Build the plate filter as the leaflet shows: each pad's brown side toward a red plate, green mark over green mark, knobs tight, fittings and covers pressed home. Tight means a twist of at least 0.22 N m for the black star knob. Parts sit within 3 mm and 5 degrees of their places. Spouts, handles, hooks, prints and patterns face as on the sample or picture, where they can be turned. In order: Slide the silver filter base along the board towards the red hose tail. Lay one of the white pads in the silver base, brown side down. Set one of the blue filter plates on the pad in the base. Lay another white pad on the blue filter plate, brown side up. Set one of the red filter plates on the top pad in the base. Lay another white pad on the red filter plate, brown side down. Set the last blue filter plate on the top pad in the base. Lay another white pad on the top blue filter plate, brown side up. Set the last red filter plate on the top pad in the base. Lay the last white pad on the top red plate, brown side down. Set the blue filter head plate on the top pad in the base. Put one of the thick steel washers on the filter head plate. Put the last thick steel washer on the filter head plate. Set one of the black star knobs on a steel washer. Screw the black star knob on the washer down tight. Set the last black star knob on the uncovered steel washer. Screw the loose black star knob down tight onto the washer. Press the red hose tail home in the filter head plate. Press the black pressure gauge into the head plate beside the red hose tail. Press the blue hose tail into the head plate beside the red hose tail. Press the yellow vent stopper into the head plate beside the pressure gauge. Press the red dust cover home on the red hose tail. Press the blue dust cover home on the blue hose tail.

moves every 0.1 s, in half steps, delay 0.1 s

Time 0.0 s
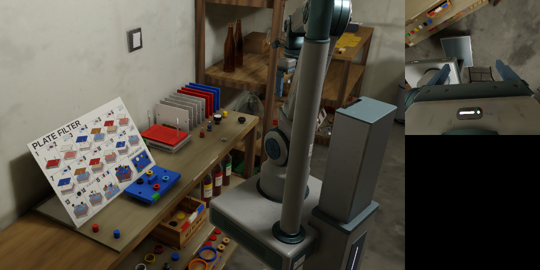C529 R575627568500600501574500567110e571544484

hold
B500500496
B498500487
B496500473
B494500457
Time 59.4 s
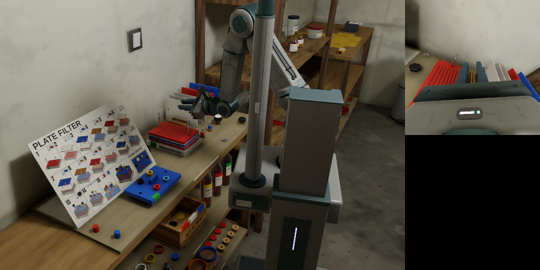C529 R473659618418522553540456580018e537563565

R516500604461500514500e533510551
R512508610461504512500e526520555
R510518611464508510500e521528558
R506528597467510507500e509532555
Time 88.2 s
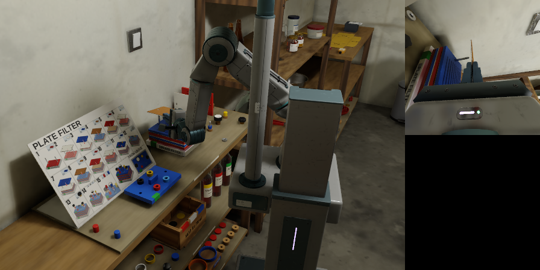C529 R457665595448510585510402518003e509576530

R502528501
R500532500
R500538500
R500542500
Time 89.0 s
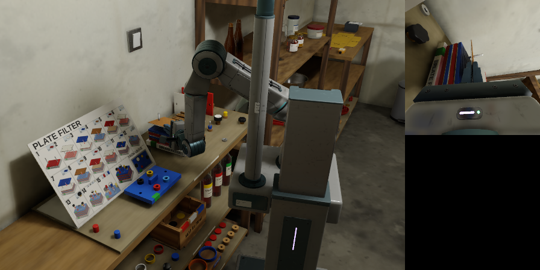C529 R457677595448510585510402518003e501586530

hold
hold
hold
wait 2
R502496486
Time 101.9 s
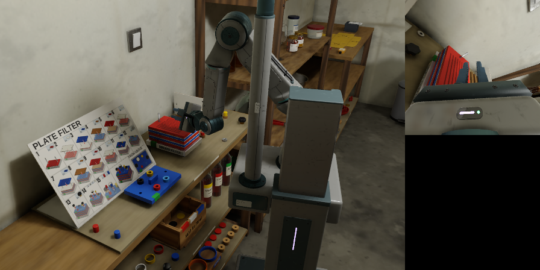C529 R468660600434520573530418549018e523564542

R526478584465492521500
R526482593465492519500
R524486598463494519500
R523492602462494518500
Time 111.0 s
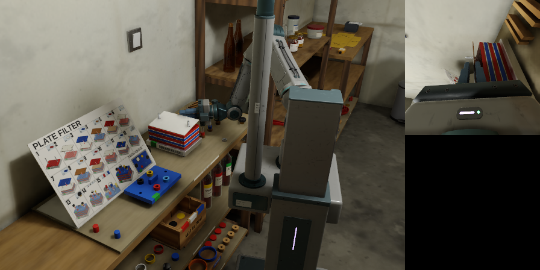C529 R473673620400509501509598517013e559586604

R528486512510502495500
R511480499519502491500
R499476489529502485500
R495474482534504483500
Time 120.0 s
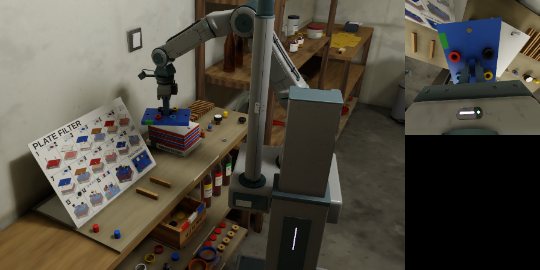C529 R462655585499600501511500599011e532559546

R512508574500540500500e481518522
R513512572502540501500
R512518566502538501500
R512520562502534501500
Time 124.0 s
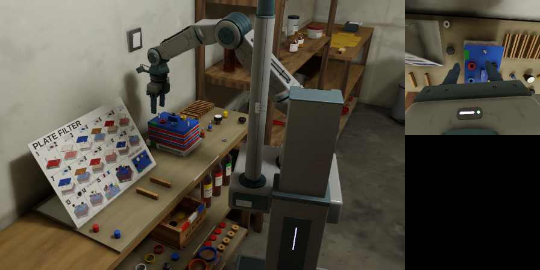C529 R444662603486599506534499594060e518572555

R400552480496486530500
R407558482497488526500
R427562487501492519500
R446566491504494514500
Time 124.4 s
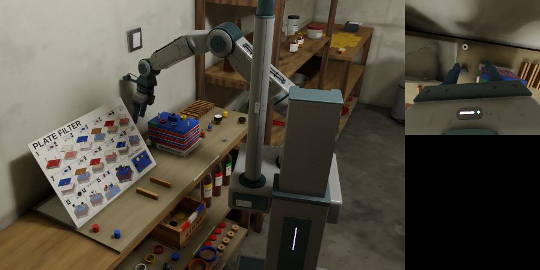C529 R425673599469595501525507597060e512582560

R462568493505496510500
R472572496507498506500
R476572497510498503500
R478570498510498503500
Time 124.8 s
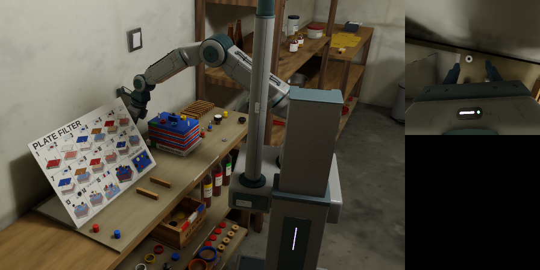C529 R417687598464593504522505597060e506591561

R484556498508498502500
R492540500506500502500
R496518501
hold
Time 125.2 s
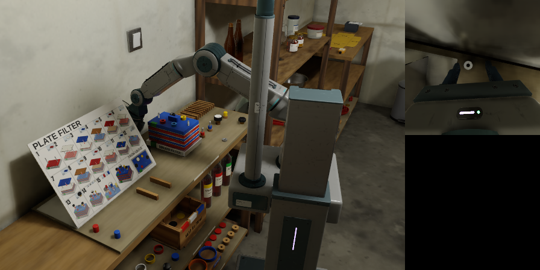C529 R414697597463592508522500598060e502596560

hold
hold
hold
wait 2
R499508498
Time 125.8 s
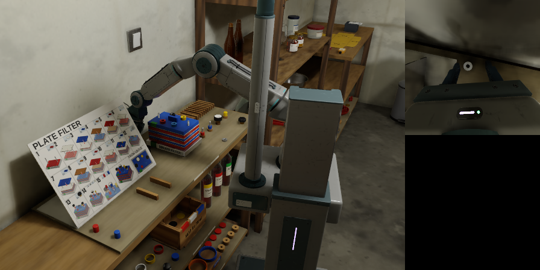C529 R414697598463592509522500598060e502596560

R499518498
R499526498498500501500
R498524499
R498514499
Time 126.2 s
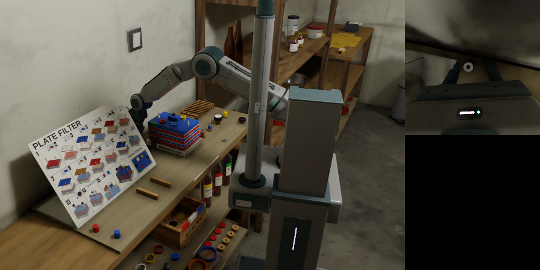C529 R413702597462592508522501598060e501599561

hold
hold
R502500501500500500460
R502500501500500500460
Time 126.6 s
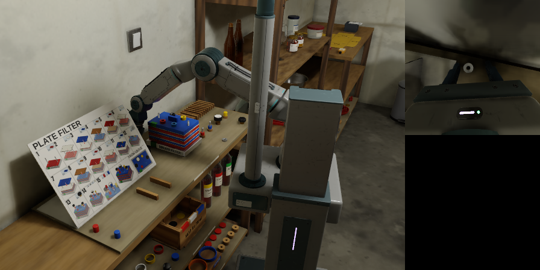C529 R413702597462592508522501598046e501599561

R502500501500500500460
R500498500500500500477
hold
hold
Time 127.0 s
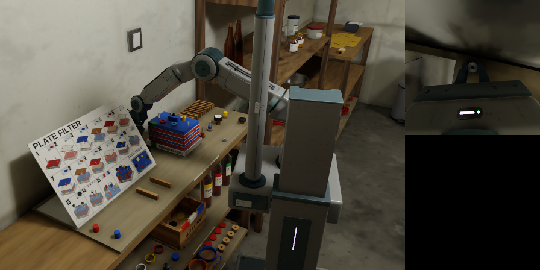C529 R413702597462592508522501598022e501599561

hold
R502500501
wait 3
R502486501e500492492
R504468501
R510438501499498498500
R519416505499498496500
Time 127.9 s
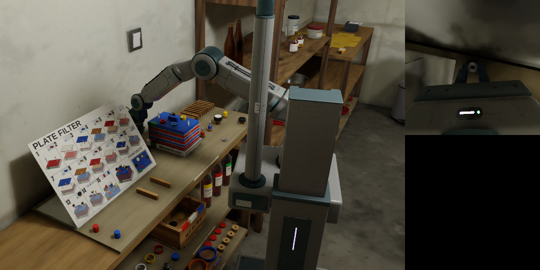C529 R414698597462592508522501598022e503596560

R532400513499500496500
R546400521499502498500
R559410533498506499500
R571422543499510502500
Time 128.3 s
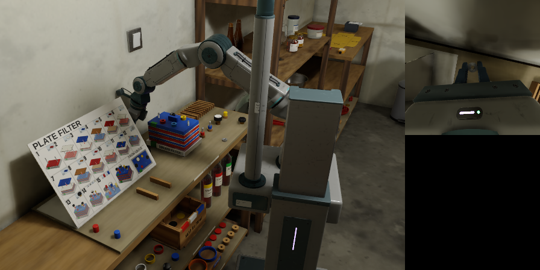C529 R421679600464593507522501598022e511582560

R579432550499514502500
R583440553501516502500
R583454551501516502500
R579470543502514501500
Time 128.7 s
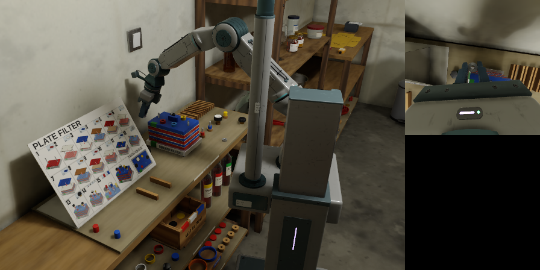C529 R436666610463592511531501595022e523570561

R561490528502510501500
R537508510
R515512498501502498500
R505506497
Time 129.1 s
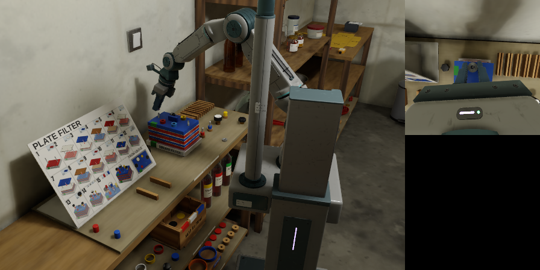C529 R447665615463592514536501593022e528567561

hold
hold
hold
R502498501
hold
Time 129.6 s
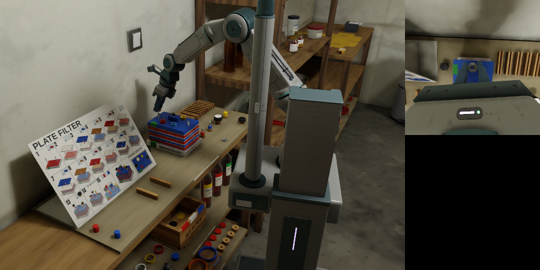C529 R447666615464592514537500593022e528567561

hold
R500500500
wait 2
R500508500
R500514500500498500500
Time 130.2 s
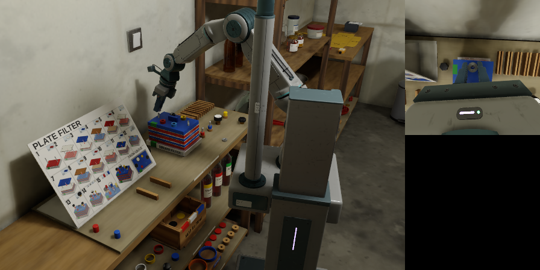C529 R447665615464592514537500593022e528567561

R500520500e493508504
R502520501e491508504
R502524499e491508504
R502524501e492508506
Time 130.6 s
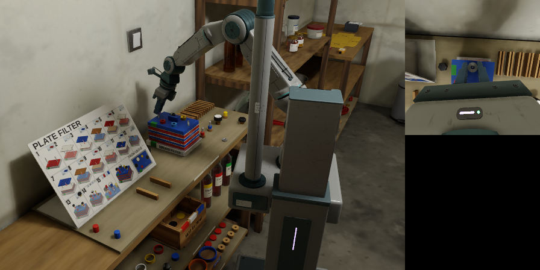C529 R447669615464592514536500593022e527568562

R500520500
R500514500
R500508500
R500504500500500500515
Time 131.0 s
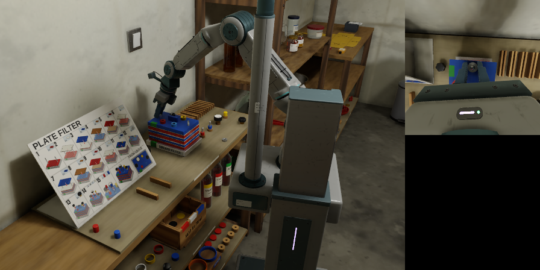C529 R447673615464592514536500593022e525570563

hold
hold
hold
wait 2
R500484500
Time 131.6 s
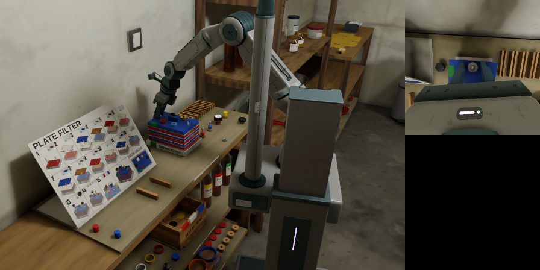C529 R447674615464592514536500593037e525570563

R501468498
R509448498
R523442500499502498500
R553444503496504493500
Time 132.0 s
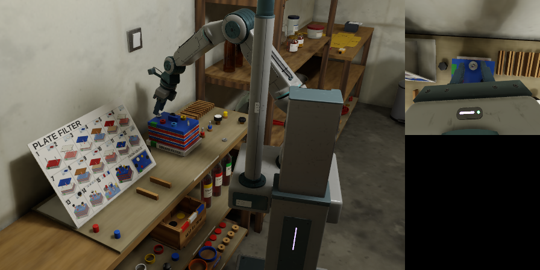C529 R449665615465593514536500593037e529566560

R583454501495504488500
R608474500492506485500
R621496499492506483500
R623520500492506483500
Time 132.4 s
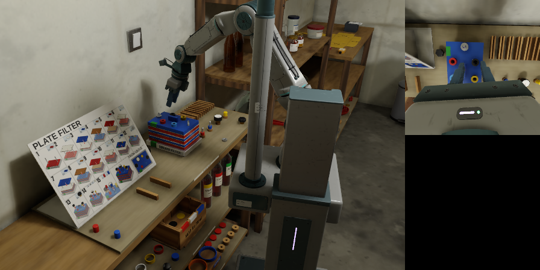C529 R468659615474596511540501592037e539559558

R621534499492506483500e528484496
R617544498492508483500
R613552499492508483500
R607562497492506485500
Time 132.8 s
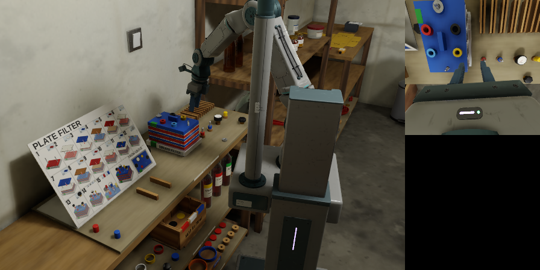C529 R492668615485599507544501590037e544556558

R601570497492506485500
R592580497494504486500
R584586499496504486500
R573592498495504490500
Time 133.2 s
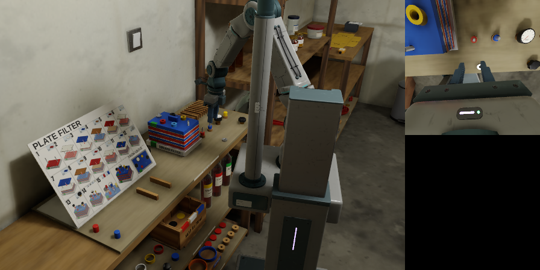C529 R510683615494600503547500588037e543559564

R561588499496504493500
R544570500498502493500
R525546499499502496500
R511522499
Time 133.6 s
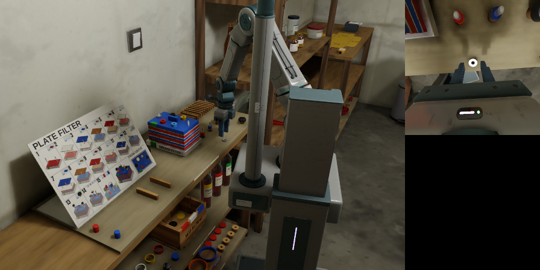C529 R519698615499600501549500587037e541565573

hold
hold
hold
hold
hold
